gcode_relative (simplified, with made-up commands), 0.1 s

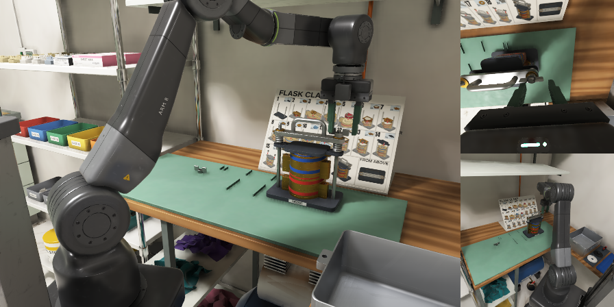R 445 -462 226, 0 0 -100, -32 -95 0, 46. Base. Camera -401 -358 448, 92 20 -33, 20 -98 -2

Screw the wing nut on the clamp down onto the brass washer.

G91 G1 X0.3 Y0.6 Z8.5 A0.0 B0.0 C0.0 S45.9
